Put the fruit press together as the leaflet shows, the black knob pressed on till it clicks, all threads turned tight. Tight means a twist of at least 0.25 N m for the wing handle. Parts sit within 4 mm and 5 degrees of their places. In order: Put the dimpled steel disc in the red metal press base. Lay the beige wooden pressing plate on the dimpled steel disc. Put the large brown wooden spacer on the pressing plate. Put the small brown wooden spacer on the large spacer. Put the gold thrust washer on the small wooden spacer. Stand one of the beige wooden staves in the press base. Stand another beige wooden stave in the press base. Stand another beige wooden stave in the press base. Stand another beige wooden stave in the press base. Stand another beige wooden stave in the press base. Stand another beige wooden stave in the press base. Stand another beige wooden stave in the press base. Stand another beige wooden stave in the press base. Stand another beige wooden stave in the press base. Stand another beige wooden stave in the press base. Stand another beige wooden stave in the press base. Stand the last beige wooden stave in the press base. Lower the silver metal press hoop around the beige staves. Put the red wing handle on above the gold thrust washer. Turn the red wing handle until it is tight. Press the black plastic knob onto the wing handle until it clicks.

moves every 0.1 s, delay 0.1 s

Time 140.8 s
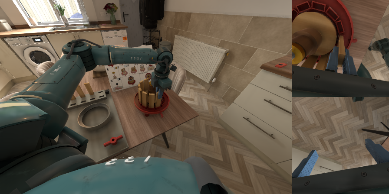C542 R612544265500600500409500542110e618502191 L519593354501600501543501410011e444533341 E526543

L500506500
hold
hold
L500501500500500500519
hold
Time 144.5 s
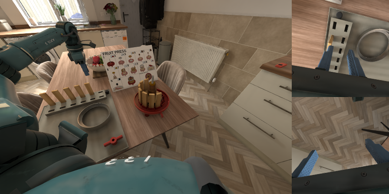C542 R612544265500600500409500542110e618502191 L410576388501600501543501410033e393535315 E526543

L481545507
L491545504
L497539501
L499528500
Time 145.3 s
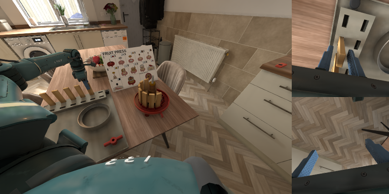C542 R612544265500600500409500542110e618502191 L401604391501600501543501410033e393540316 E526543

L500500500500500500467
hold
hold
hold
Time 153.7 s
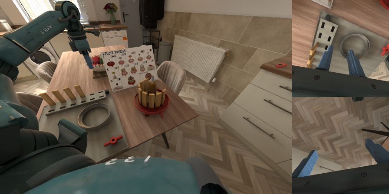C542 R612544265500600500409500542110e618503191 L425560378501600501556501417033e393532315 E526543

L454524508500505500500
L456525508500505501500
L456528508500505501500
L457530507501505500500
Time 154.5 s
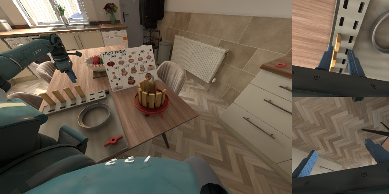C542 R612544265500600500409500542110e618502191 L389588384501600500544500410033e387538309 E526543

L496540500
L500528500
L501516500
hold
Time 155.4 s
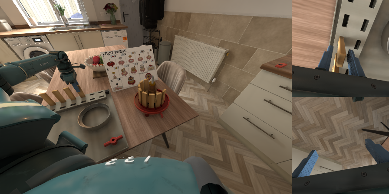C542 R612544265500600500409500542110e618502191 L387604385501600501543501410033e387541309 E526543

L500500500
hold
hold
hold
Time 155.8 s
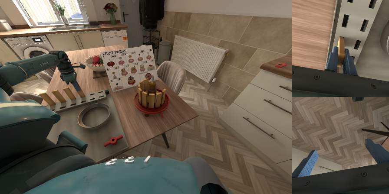C542 R612544265500600500409500542110e618502191 L387604385501600501543501410011e387541309 E526543

L500494500
L500484501
L506475502
L518471503
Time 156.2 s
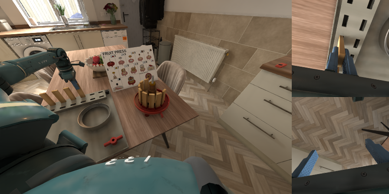C542 R612544265500600500409500542110e618502191 L388599385501600501543501410011e387541309 E526543

L532473505500502500500
L543482507500506501500
L549489508500508500500
L551493508499507500500
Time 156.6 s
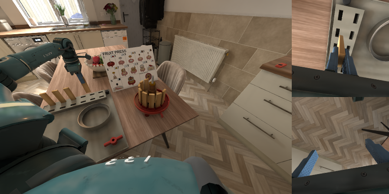C542 R612544265500600500409500542110e618502191 L403589387500600502538501407011e389539311 E526543

L551495508499506500500
L551497509500506500500
L552497509500507499500
L551496508500507499500e522495519
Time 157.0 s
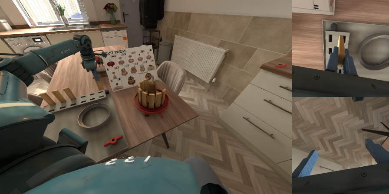C542 R612544265500600500409500542110e618502191 L425587391500600501529501404011e396538319 E526543

L551496508500506500500e524492518
L551496508501506500500e526495519
L551496509500506500500
L551496509500506500500
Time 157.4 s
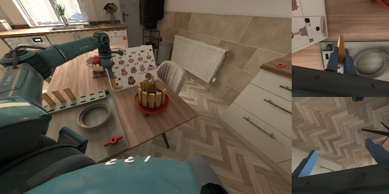C542 R612544265500600500409500542110e618503191 L448586394500600501519501402011e407536328 E526543

L551496508500506500500
L551496508500506500500
L551496508500506499500
L551496508501506499500
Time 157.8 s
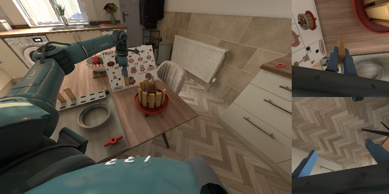C542 R612544265500600500409500542110e618502191 L471584398500600500510500400011e423535337 E526543

L551496508501506500500
L552497508500507500500
L552499505500508500500
L551501500501508500500
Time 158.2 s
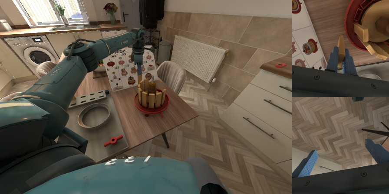C542 R612544265500600500409500542110e618502191 L493583401501600500500500400011e444534341 E526543

L545504492501506500500
L534510481
L520513477500501500500
L507512480
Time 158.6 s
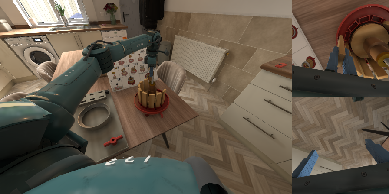C542 R612544265500600500409500542110e618502191 L511586396500600501493501400011e459535341 E526543

L500508486
hold
hold
hold
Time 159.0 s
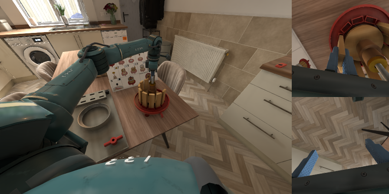C542 R612544265500600500409500542110e618502191 L512588391501600500492501400011e454537342 E526543

hold
L500503500
L501507500501500499500
L500510500
L499510500
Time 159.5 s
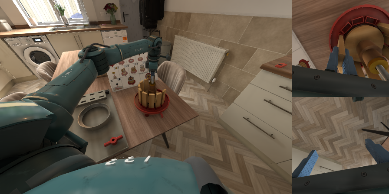C542 R612544265500600500409500542110e618502191 L512590391501600501492501400011e453538342 E526543

L500510500
L500508500
L500505500
hold
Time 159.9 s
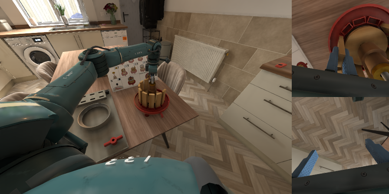C542 R612544265500600500409500542110e618502191 L512594391501600501492501400011e453540342 E526543

hold
hold
L500500500500500500519
hold
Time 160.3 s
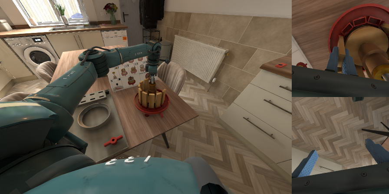C542 R612544265500600500409500542110e618502191 L512594391501600501492501400013e453540342 E526543

hold
hold
L500494500
L500484500
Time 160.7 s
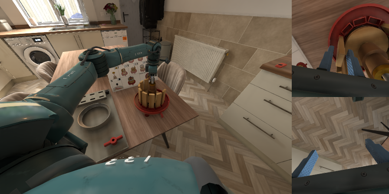C542 R612544265500600500409500542110e618502191 L512594391501600501492501400030e453540342 E526543

L498471500
L494459499
L481460498499498500503
L464472496499496500500
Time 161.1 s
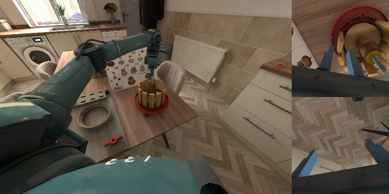C542 R612544265500600500409500542110e618502191 L510580391502600501493501400031e452534342 E526543

L453485495500495500500
L448492495500494500500e451496492
L447496495500494500500e455497491
L447498495499494501500
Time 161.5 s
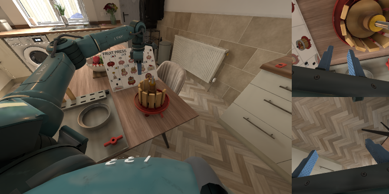C542 R612544265500600500409500542110e618503191 L489574389502600502501502400033e434531340 E526543

L447499495499494501500
L447500495500494500500
L447500495500495500500
L448500495499495500500
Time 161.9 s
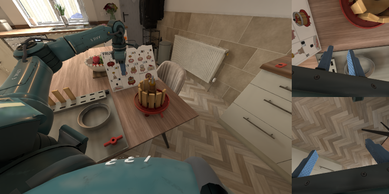C542 R612544265500600500409500542110e618503191 L465574387501600502510502401033e416532333 E526543

L448501495499494500500
L447503495500494501500
L446503495500494501500
L448504495500494500500
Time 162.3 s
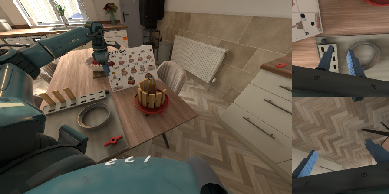C542 R612544265500600500409500542110e618503191 L442574385501600501518501402033e401534324 E526543

L448505495500494500500
L448505495500495500500
L447506495499495501500
L447507495499494501500
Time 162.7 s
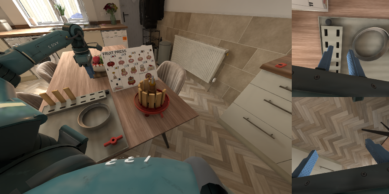C542 R612544265500600500409500542110e618502191 L419576382501600501527501404033e391537314 E526543

L448507495500494500500
L448508495501494500500
L448509495500494500500
L448510495500494501500
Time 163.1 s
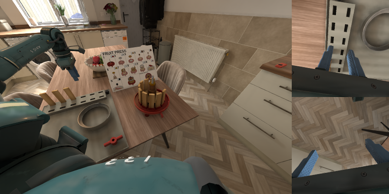C542 R612544265500600500409500542110e618502191 L396580380501600501535501406033e386539307 E526543

L452516496500495501500
L458525496500495500500
L469535497
L484542499
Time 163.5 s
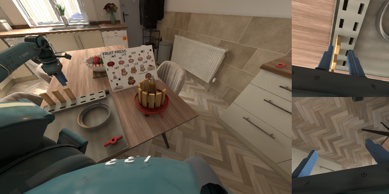C542 R612544265500600500409500542110e618502191 L376589378501600501543500409033e384540303 E526543

L495539499
L500528500
L501516500
L500506500500499500500
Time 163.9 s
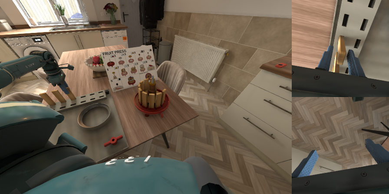C542 R612544265500600500409500542110e618502191 L374604378501600501542500409033e384541303 E526543

L500501500
hold
hold
hold
L500500500500500500467
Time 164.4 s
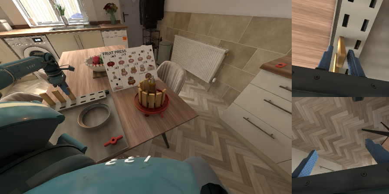C542 R612544265500600500409500542110e618502191 L374605378501600501543500410033e384541303 E526543

hold
hold
hold
hold
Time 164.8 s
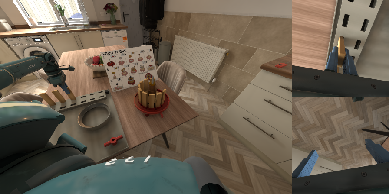C542 R612544265500600500409500542110e618502191 L374605378501600501543500410012e384541303 E526543

hold
L500498500
L500488500
L501477498
L508470488500503500500
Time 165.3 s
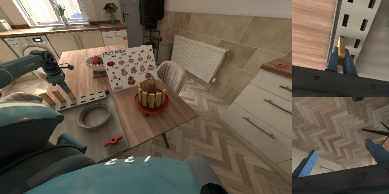C542 R612544265500600500409500542110e618502191 L374601378501600501543500410011e384541303 E526543

L516469477500505500500
L523474466500507500500
L529480460500509500500
L534480461499510500500
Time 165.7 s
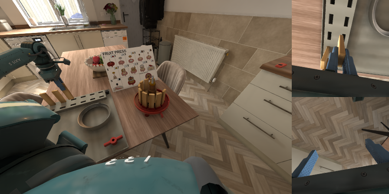C542 R612544265500600500409500542110e618502191 L381589367500600502535502406011e379540293 E526543

L536477469499510500500e493502480
L539471485499510499500e500503500
L541467500499509499500
L542466509499509500500
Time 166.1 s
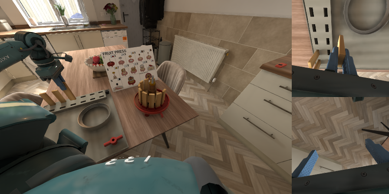C542 R612544265500600500409500542110e618502191 L398577357500600502521502402011e376540284 E526543

L542466512499510500500
L543467513500510499500
L541471513500509499500
L532479511500507500500
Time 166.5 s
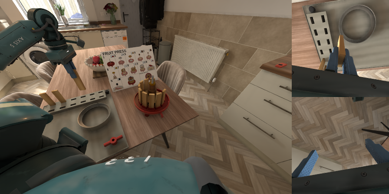C542 R612544265500600500409500542110e618502191 L416562362501600501507501400011e381539298 E526543

Re500500499 L522487508500505500500e511490516
L516490505500504500500e508487510
L516488505501504500500
L517489506501504500500
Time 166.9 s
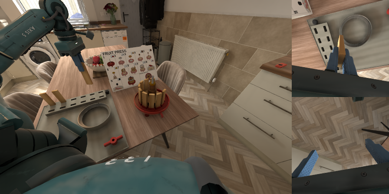C542 R613544265500600500409500542110e618502191 L426556365500600501499501400011e387535307 E526543

L522488507500505500500
L534482511500508500500e521480522
L545479515500510500500e528476526
L550480516500510500500e533477527
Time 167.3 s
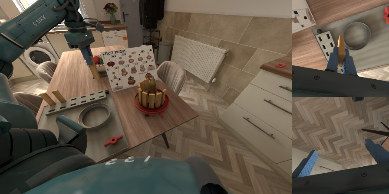C542 R612544265501600500409500542110e618502191 L438550369500600501489501401011e393529314 E526543

L551483516500509499500e535474523
L550486516500508499500e537468518
L550488516501508500500e540473517
L551491517501509500500e543482518
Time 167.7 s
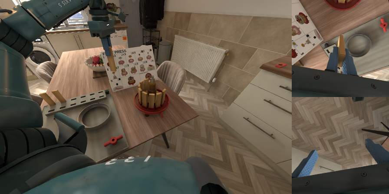C542 R612544265500600500409500542110e618502191 L460542376500600501476500403011e408517325 E526543

L552495517500509499500e546487518
L552498517500509499500
L553501515501509500500
L554502513501509500500
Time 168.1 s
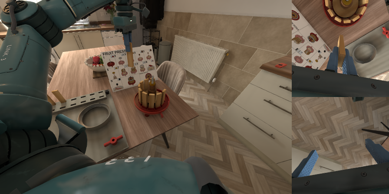C542 R612544265500600500409500542110e618502191 L483541383500600500463500407011e429511332 E526543

L554501510501509500500
L554500506500509500500
L551508504500509500500
L543523503501508499500
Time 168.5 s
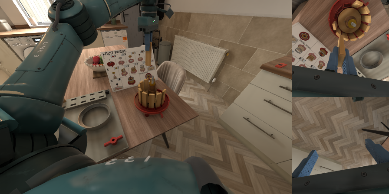C542 R612544265501600500409500542110e618502191 L507541387500600500450500413011e453510336 E526543

L532538503501506499500
L520547502500504500500
L512552501
L506554501
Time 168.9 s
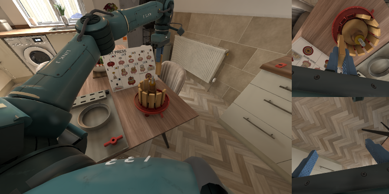C542 R612544265500600500409500542110e618502191 L519559388500600501443500418011e465517337 E526543

L503554500
L502552500
L502543500
L500531500
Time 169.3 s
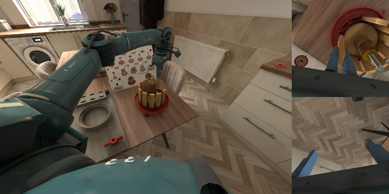C542 R612544265500600500409500542110e618502191 L521582388500600500443500418011e462528340 E526543

L499518500
L500508500
hold
hold
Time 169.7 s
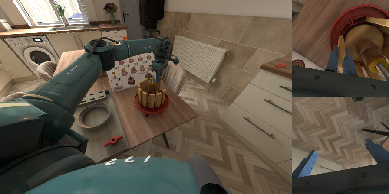C542 R612544265500600500409500542110e618502191 L521589388501600500443501418011e461532341 E526543

hold
L500502500500500499500
L499506501
L499509501
L500510501
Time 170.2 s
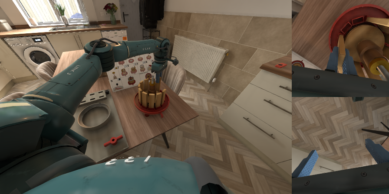C542 R612544265500600500409500542110e618502191 L521591388501600500443501418011e461533341 E526543

L500510500
L500509500
L500506500
hold
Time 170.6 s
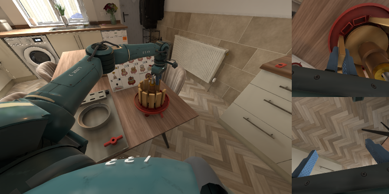C542 R612544265500600500409500542110e618502191 L521595388501600500444501417011e461535341 E526543

hold
hold
L500499500500500500519
hold
hold
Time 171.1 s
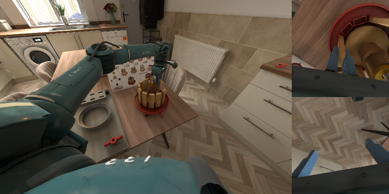C542 R612544265500600500409500542110e618502191 L521595388501600500443501418016e461535341 E526543

hold
hold
hold
L500495500
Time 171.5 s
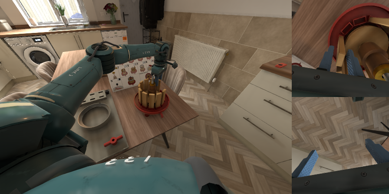C542 R612544265500600500409500542110e618502191 L521595388501600500443501418030e461535341 E526543

L500484500
L499471500
L497459500
L492452500500499500503
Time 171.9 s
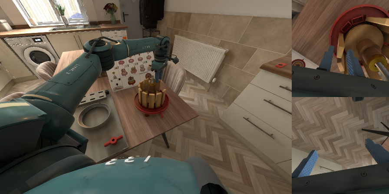C542 R612544265500600500409500542110e618502191 L521586388501600501443501418030e461532341 E526543

L485451498500497500500
L473460497499495500500
L460473496499493500500
L452483495500491500500
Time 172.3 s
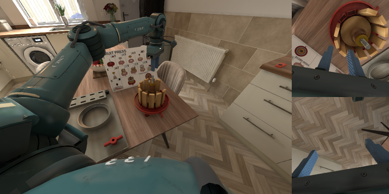C542 R612544265500600500409500542110e618502191 L511567387501600500448501414033e455523340 E526543

L449488495500490500500
L448492494500490500500
L448494494499490501500
L448496495499491501500e460498487
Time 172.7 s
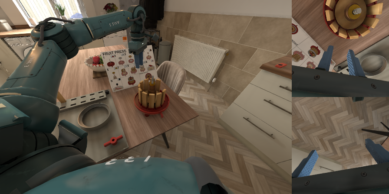C542 R612544265500600500409500542110e618502191 L489562385502600501462502408033e433521337 E526543

L448497495500491500500
L447497494500490500500
L447499495499490501500
L447501495499491501500
